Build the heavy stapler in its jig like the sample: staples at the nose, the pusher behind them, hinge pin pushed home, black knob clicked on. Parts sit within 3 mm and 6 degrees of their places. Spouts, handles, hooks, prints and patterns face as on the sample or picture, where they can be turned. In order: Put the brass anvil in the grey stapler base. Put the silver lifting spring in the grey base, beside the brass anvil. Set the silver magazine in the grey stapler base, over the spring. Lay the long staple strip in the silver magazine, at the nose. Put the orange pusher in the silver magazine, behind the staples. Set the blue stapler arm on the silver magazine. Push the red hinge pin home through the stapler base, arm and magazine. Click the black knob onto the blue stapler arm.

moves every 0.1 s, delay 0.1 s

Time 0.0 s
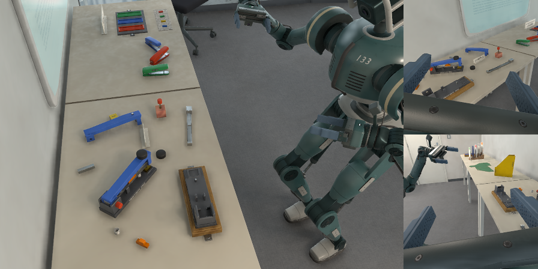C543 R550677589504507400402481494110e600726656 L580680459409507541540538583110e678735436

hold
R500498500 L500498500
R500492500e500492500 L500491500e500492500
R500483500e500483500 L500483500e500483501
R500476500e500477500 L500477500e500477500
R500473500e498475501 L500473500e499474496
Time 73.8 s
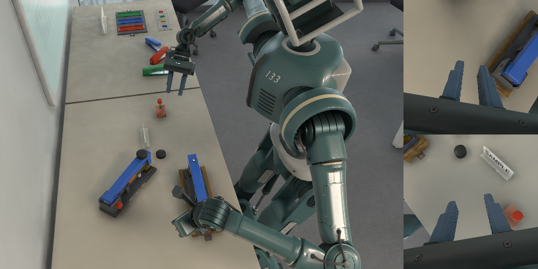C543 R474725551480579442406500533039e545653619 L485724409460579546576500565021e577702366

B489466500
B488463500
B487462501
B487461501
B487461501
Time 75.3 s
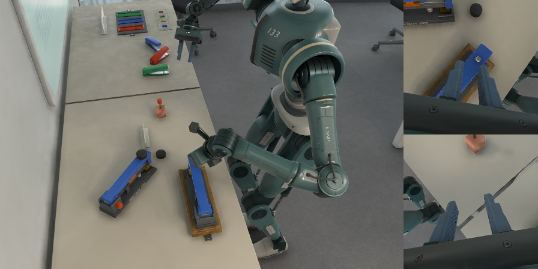C543 R482725609480579442405500532039e553653677 L494724467460579546576501565021e586702424

B494483501
B496487501
B497491500
hold
hold
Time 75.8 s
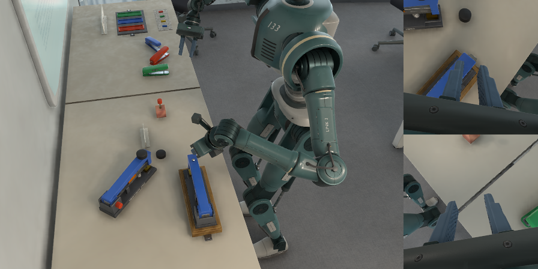C543 R483725618480579442405500532039e553653686 L495724475460579546576501565021e588702433

hold
hold
hold
L499499502500500500522
L496498508500499499500
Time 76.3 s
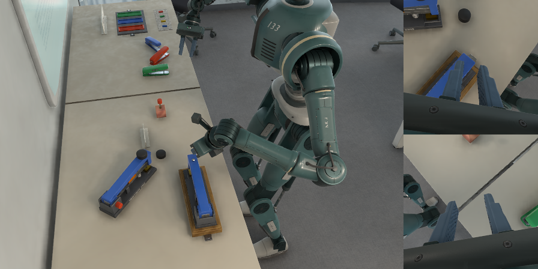C543 R483725618480579442405500532039e554653686 L495724475460579546576500565021e588702433

L493496515501496498500
L490496520502492495500
L490498521503488492500
L490499521504485490500
L490500521504484490500
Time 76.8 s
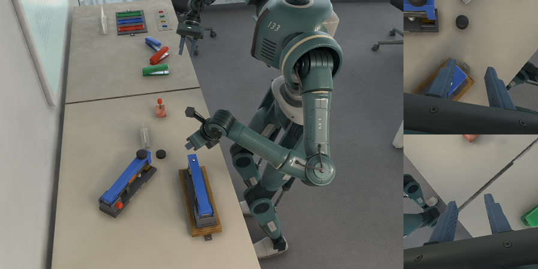C543 R483725618480579442405500532039e554653686 L491723483461581544568494573043e580705435

L490501521503484490500
L490501521503484490500
L490501521504484490500
L490501522504484490500
L491502521504485490500
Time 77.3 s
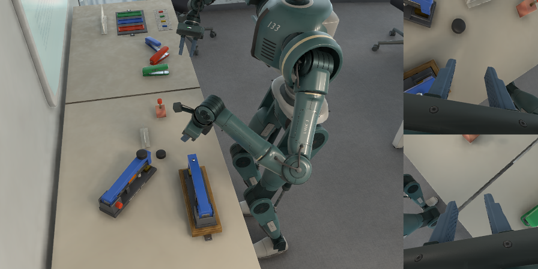C543 R483725618480579442405500532039e554653686 L486723494464585538541478588043e566711442

L490502521504484490500e476510523
L490502521504484490500
L491502522504484490500
L491502522504485490500
L490503521504485490500
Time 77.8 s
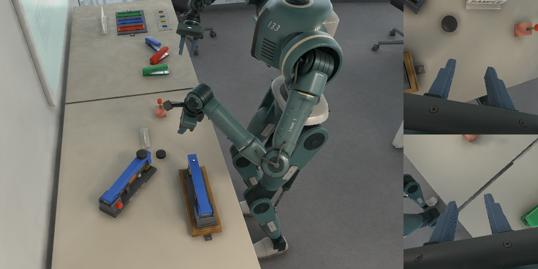C543 R483725618480579442405500532039e554653686 L481724505469588535509466594043e554715454

L490503521503484490500e479498515
L491502522503484489500e479496513
L491502521504484490500e481496513
L491503522504484490500e482494511
L491503522504485490500e483495514
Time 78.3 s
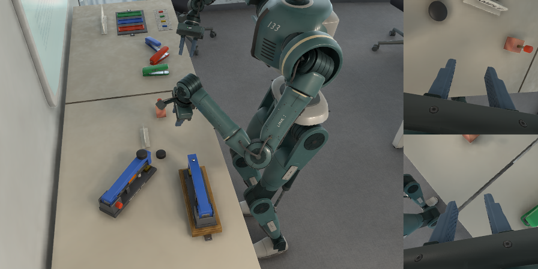C543 R483725618480579442405500532039e554653686 L476726517476591534476461589043e543715462

L490503521504485490500e484497518
L491503522504484490500e484495515
L491503522503484490500e485494514
L490503522504484490500e486496518
L490503522504484490500e489499522
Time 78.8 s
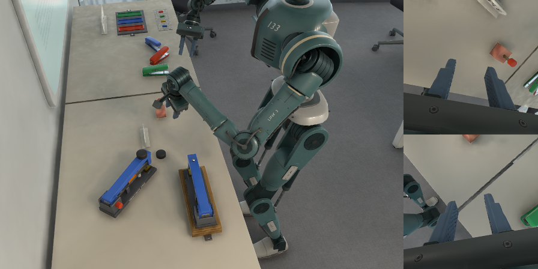C543 R483725618480579442405500532039e554653686 L471728528483592534445463575043e534712470

L491503522504485490500
L491503521504485491500
L491504521503484491500
L490503522503484490500
L490503523504484490500
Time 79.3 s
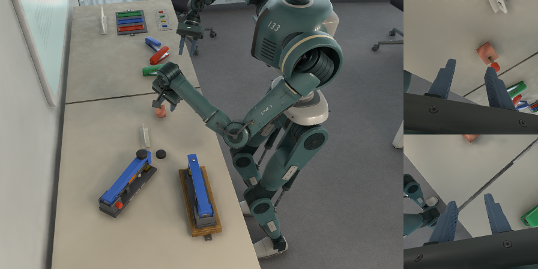C543 R483725618480579442405500532039e554653686 L466730540490592537420470552043e529711482

L490504522504484490500
L491504521504485490500
L491504522504485491500
L491504522504485491500
L490505522503484490500e492491515
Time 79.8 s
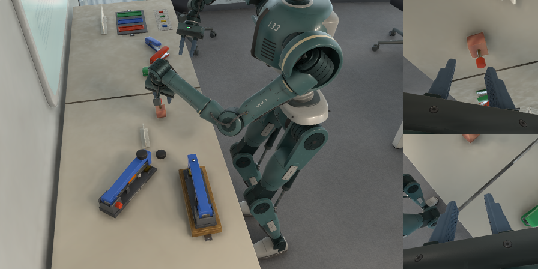C543 R483725618480579442405500532039e554653686 L461732551496591542405484525043e524709494

L491505521503485490500e492490513
L491505519503486492500
L493505517503490494500e495492511
L494505515502494496500e493491505
L496503508
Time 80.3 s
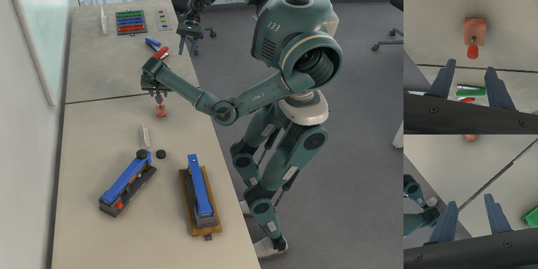C543 R483725618480579442405500532039e554653686 L456734562499589547400499500043e521704501

L498501503500499500500
hold
hold
L502510501
L504520502
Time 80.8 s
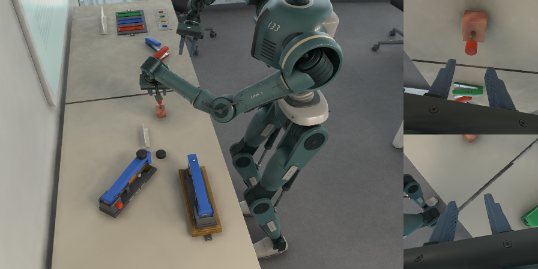C543 R483725618480579442405500532039e554653686 L455735564499588547400500497043e520703502

L503524501
L501519500
L501511500
L500504500
hold
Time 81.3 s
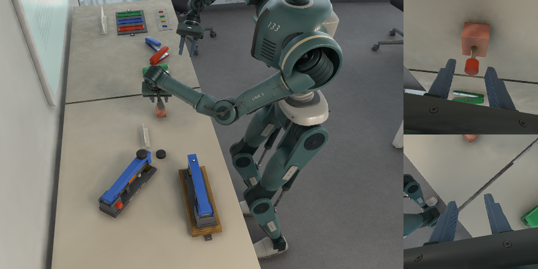C543 R483725618480579442405500532039e554653686 L456744565499588547400500497043e522706502

hold
L500499500500500500460
L500500500500500500460
L500500500500500500462
hold
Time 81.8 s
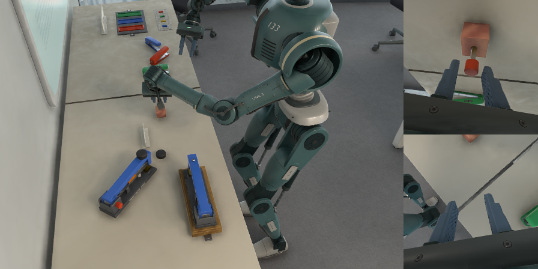C543 R483725618480579442405500532039e554653686 L456744565499588547400500497029e522705502

hold
hold
L500498500
L500488500
L501476499
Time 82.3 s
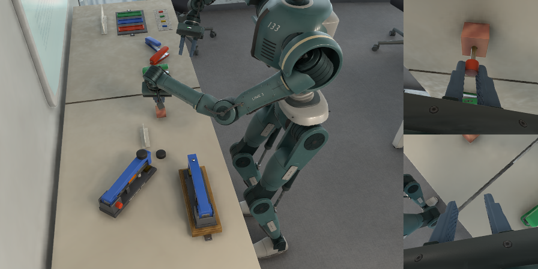C543 R483725618480579442405500532039e554654686 L456744565499588547400500497017e522705502

L506469491503501501500
L513469483506503502500
L520476478510505503500
L523483478514507505500
L524489477516507507500
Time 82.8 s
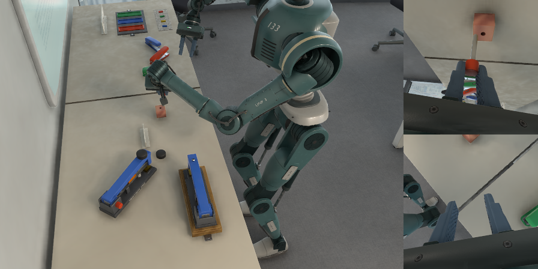C543 R483725618480579442405500532039e554653686 L461730559498584554400496501017e524708494

L525490476516506508500e535527475
L526491474516504510500
L526491473515503511500
L526492471513501513500
L526492471512499514500
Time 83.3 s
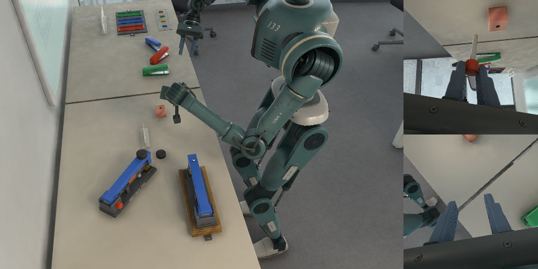C543 R483725618480579442405500532039e554653686 L476724545490563577403476507017e543722480

L527493469510497516500
L526494468508496517500
L525495467506495517500e557508486
R500500498500500500461 L525496465503494517500e558504490
R501498489 L525497464500492517500
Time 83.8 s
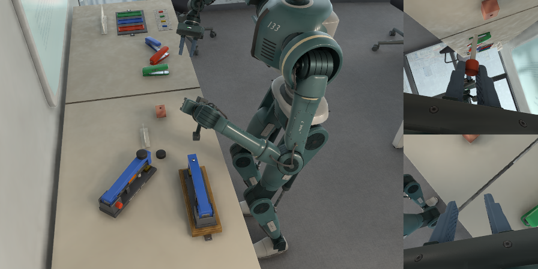C543 R483725618480579442405500532038e554653686 L490721528468545584415448495017e571729469

R502496476 L523498464498492517500
R503495462499499500500 L522499465496492516500
R503496452499497500500 L521500465494492515500
R504497447499497500500 L520500465492491514500
R504497444499497501500 L519501465490492514500
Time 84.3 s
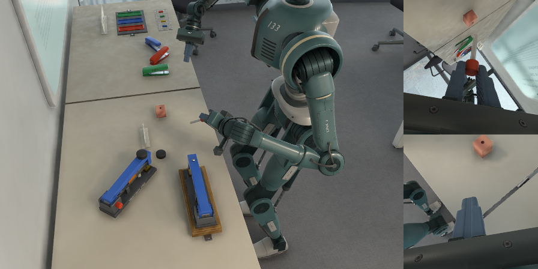C543 R484723603481578441405500531000e546657685 L501720511447538576433426489017e601726466

R504498443498497501500 L518502465489492513500e542487512
R504499444498498500500 L517503466488493512500
R504499445498498500500 L516503466486493511500
R504499444499497500500e453521471 L516504466485494511500
R505500444499497500500e454520466 L515505467485494510500
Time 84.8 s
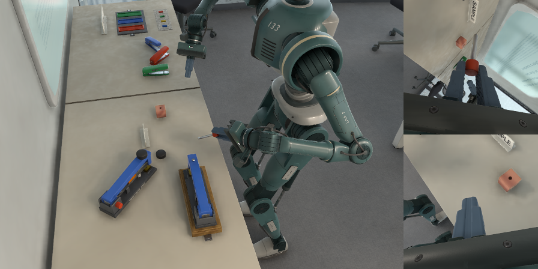C543 R486722571484576438403500525000e524668677 L511721490427538557455411501017e623719471

R504501444499498500500e457521462 L514505468484495509500
R505501444498498500500e461522457 L514505468483495508500
R505501444498497500500e465520453 L513506468483496507500
R504501445499497500500e469518451 L512508468482497506500
R504501445499498500500e473516448 L511508469482497506500
